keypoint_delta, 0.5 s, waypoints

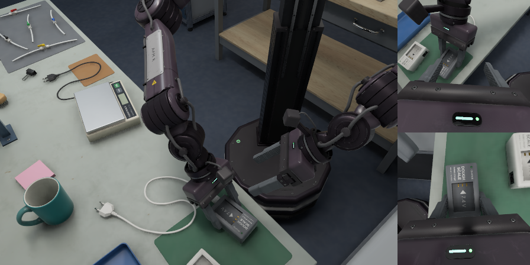R 27 657 320, 37 86 -35, -69 0 -73, 60. L 97 565 365, -73 68 4, 23 19 96, 88. Camera 679, -4 76 65, 100 6 0

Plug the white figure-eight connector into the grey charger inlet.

R500501500519500521481500480 L500500500
